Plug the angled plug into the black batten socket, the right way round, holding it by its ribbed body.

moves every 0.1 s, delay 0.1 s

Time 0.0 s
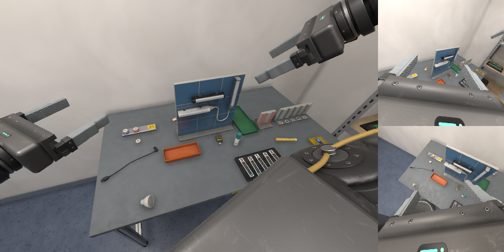C545 R541541338447573543553489584110e632515285 L441552313543512589590501456110e352526225 E465546

hold
B499500497
B496500489
B492500477
B487500465
R504499498 B483501454
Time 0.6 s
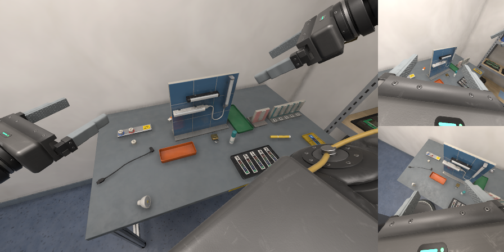C545 R541541338447573543553489584110e633515285 L441552313543512589590501456110e353526224 E465546

L504499499 B480501444
L503499499 B478501438
R501500499 B475502432
B473502425
B472502423
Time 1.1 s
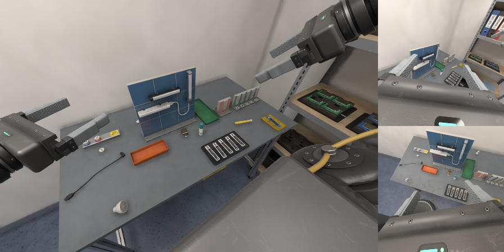C545 R541541338447573543553489584110e632516285 L441552313543512589590501456110e353526225 E465546

L502499498 B471502424
B471502423
B472502424
B474502428
B476502434
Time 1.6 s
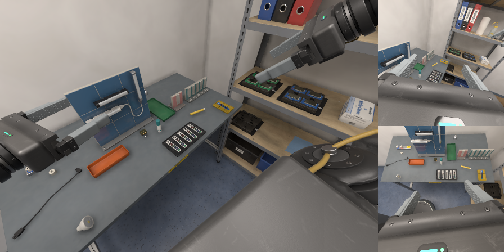C545 R541541338447573543553489584110e632516285 L441552313543512589590501456110e352526226 E465546

B479501442
B482501451
R498500500 L498500500 B485501460
B488501469
L497500500 B493501481
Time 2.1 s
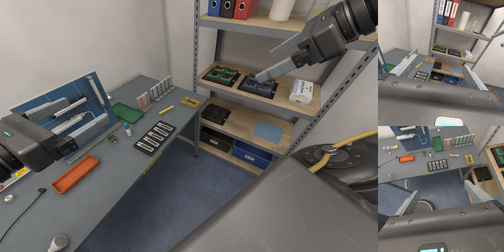C545 R541541338447573543553489584110e632516285 L441552313543512589590501456110e352526226 E465546

R498500501 B497500492
R496500502 L497501501
hold
hold
hold
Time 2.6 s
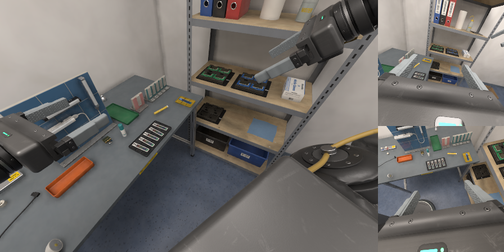C545 R541541338447573543553489584110e632515285 L441552313543512589590501456110e353526225 E465546

hold
hold
R500500500
hold
hold
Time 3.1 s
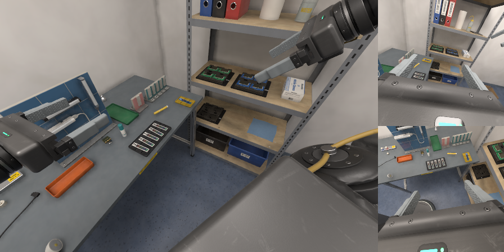C545 R541541338447573543553489584110e632515285 L441552313543512589590501456110e352526225 E465546

hold
E507499
E529496
E560491
E594486
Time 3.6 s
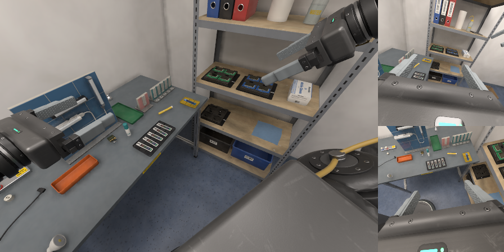C544 R551541333452573548561489578110e637516271 L449552318552512585585501448110e352527240 E471545

E621481
E637479
E641478
E632480
E609483
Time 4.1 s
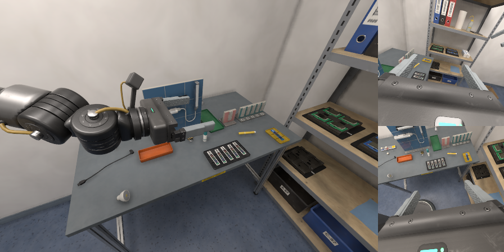C538 R605543272494573568597489520110e630518169 L517555326594512531532501405110e392529328 E511539

E576489
hold
hold
hold
hold
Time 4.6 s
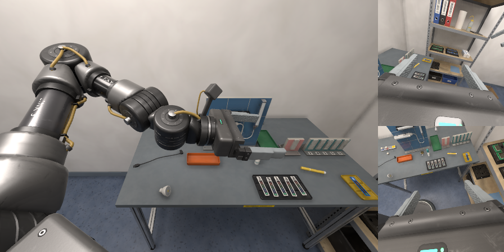C536 R612544242512573567599489494110e610519136 L541555317599512506506501400110e421530351 E526537

hold
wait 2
L496507508499498500500
L492515518499495501496
L486525531498491502500
L482531539497488502492
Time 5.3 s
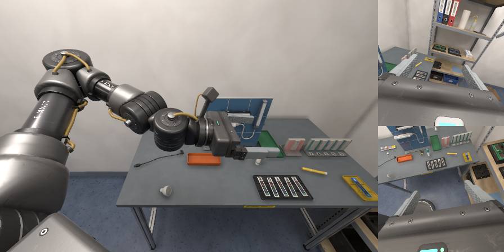C536 R612544241512573567599489494110e610519136 L538561323598513512512499401106e417536352 E526537

L480535543495486502500
L480535543495484503497e482526498
L481534541495483503500e486522498
L482534540495482504496e489521499
L483533538495482504500e494517500
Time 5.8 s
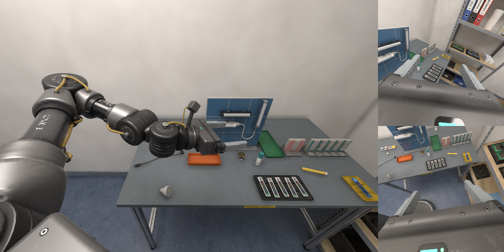C536 R612544241512573567599489494110e610519136 L528579345591520537539492408095e408550351 E526537

L483531537495482503496e498513501
L482531536495482503500e500512501
L483530534495482503496
L483530534495481504500
L483530532495482504497
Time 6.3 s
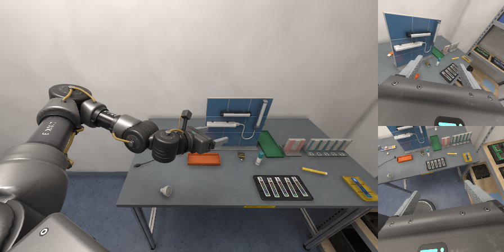C536 R612544241512573567599489494110e610519136 L520595363573530561567488426087e408556352 E526537

L483529532495482504500
L484529530494482503496
L484528529495482503500e534473507
L484528528495483504496e542477508
L483528529495483504500e543492508
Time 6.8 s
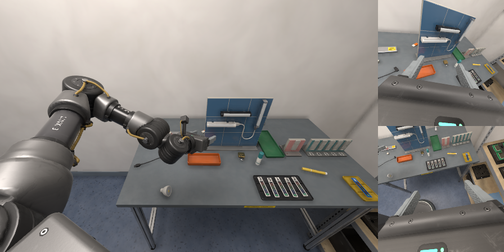C536 R612544241512573567599489494110e610519136 L512609378550540577586487451076e421549355 E526537

L482530532495482504496e540509507
L480532533494481504500e536518505
L480532532494481504497
L480533531495481504500
L481534531495481504496
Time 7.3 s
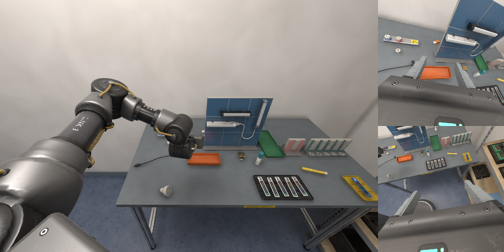C536 R612544241512573567599489494110e610518136 L502624394522549584598489481069e437556357 E526537

L481536531494481504500
L481536531494481504496
L481539531494481503500
L481541531495482503496
L481543530495484503500
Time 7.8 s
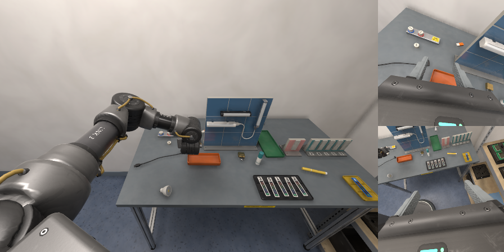C536 R612544241512573567599489494110e610518136 L493644410491557581599494515057e447568356 E526537

L482545529495485503497
L484546528496488502500e526527491
L486546525497491502496
L490539520498495501500
L494530512
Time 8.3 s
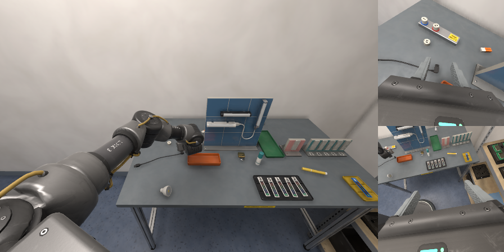C536 R612544241512573567599489494110e610519136 L485666424473561574594500535050e459583351 E526537

L498516506
L499507502
hold
hold
hold
L501510500500500500478
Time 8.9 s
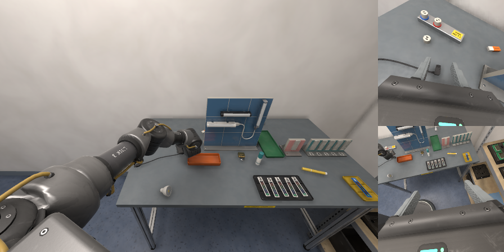C536 R612544241512573567599489494110e610519136 L484671426473562574594500534050e460586350 E526537

L500520500
L500526500
L499524501
L501518500
L500511499
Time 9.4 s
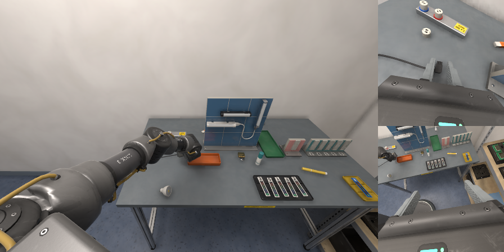C536 R612544241512573567599489494110e610519136 L484681426473562574594500535028e466596345 E526537

L500505499
hold
hold
hold
L500500500500500500472
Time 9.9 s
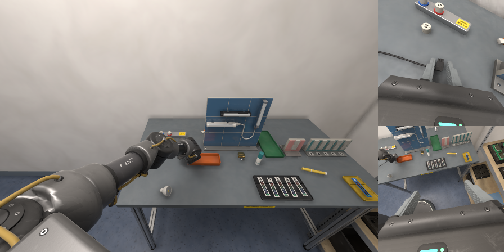C536 R612544241512573567599489494110e610519136 L484683426473562574594500534028e466597344 E526537

L500500499
hold
hold
hold
L500495500
L500486500
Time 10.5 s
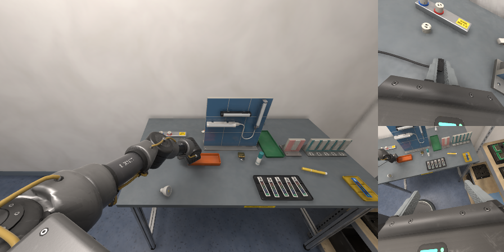C536 R612544241512573567599489494110e610519136 L484683425473562574594500534017e466596344 E526537

L499470501
L500459501
L500469500
L500487500
hold
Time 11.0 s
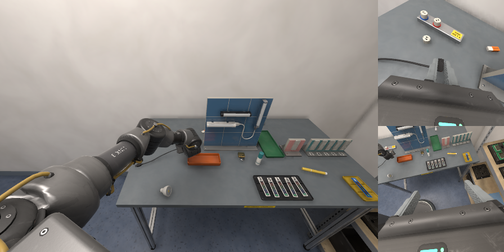C536 R612544241512573567599489494110e610519136 L484669426473562574594500534017e460585350 E526537

hold
L500500500
hold
hold
L500484500
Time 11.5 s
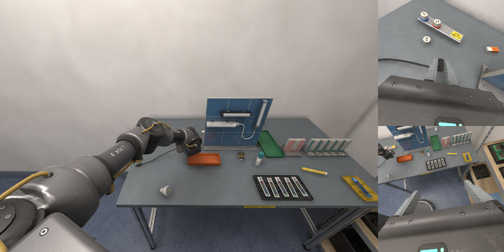C536 R612544241512573567599489494110e610519136 L484669426473562574594500534017e459585350 E526537

L500468500500501501500e492475509
L500459500500506505500
L501459500500511510500
L502462501501514513500
L502467501501514513500
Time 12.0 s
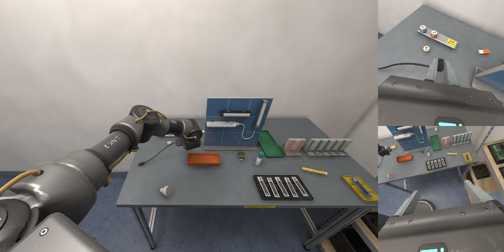C536 R612544241512573567599489494110e610519136 L485652426476559577597508524017e454571355 E526537

L502471500501514513500
L503472500502515513500
L503474500503515513500
L503474500504514513500
L504475500504514513500e487485503
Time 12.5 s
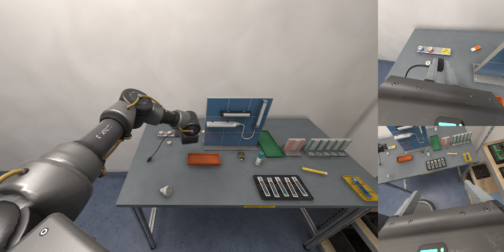C536 R612544241512573567599489494110e610519136 L486638426484551584595531499017e450559356 E526537

L504476500504514512500e482488503
L504477500505515512500e480487501
L504478499506515512500e481487501
L505478499506514511500e482486500
L506478499506514511500e483484499
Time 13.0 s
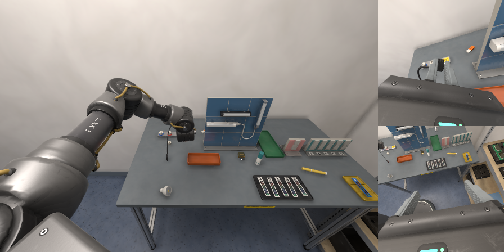C536 R612544241512573567599489494110e610519136 L488626425496541591583552480017e441552357 E526537

L507479499506515511500e484481499
L507479499507515511500e485480498
L508479498507515511500e489479498
L508479497508514511500e494476496
L510480497508514511500e497477496
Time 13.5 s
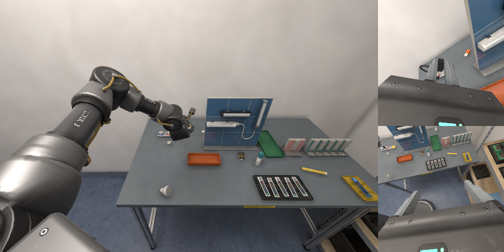C536 R612544241512573567599489494110e610519136 L492615425513531594564570468017e434542356 E526537

L512480497508515510500e491484497
L513481497508515510500e481496498
L513483497509515510500e478506499
L516484498510515509500e482510500
L519487498510515508500e490511501
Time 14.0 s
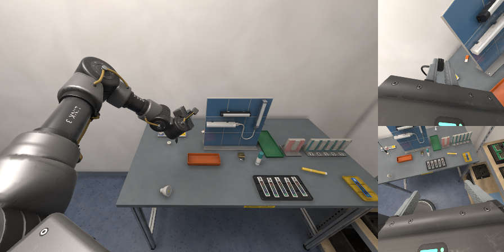C536 R612544241512573567599489494110e610519136 L498606423532521592541585466017e426541355 E526537

L523491498510515508500e499513501
L526496499511515509500e502515503
L526502501511515508500e508519503
L525504503511515507500e510520503
L524509505511515507500e511523503
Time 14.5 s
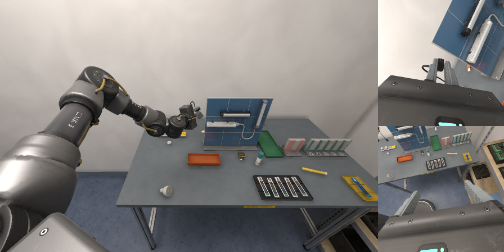C536 R612544241512573567599489494110e610519136 L510603423552512584520595475017e428549356 E526537

L524510506511515507500e513522503
L524513507511515506500e514528501
L525514509512515505500e515535501
L526518512512515505500e518541499
L527520514511514504500e522546496
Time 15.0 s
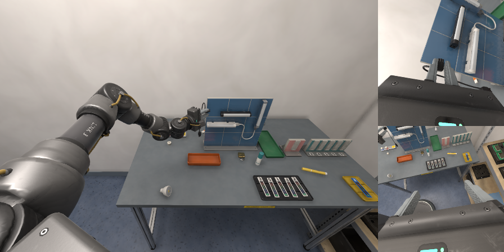C536 R612544241512573567599489494110e610519136 L523609427572502569505600492017e436564357 E526537

L523519515507509503500e523542495
L519517515503504501500e524535493
L516510511
L513504505
L508500501
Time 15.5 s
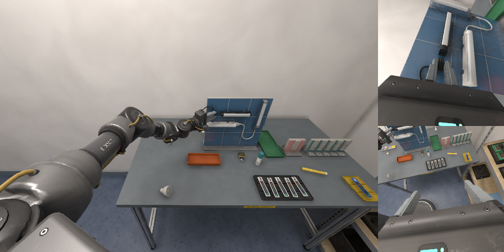C536 R612544241512573567599489494110e610519136 L534616433580499560501600500017e447579354 E526537

hold
hold
hold
hold
hold
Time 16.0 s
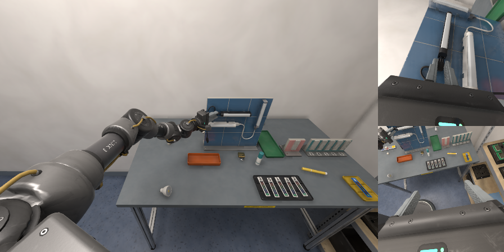C536 R612544241512573567599489494110e610519136 L535616433580499561501600500017e448579354 E526537

hold
hold
hold
hold
hold
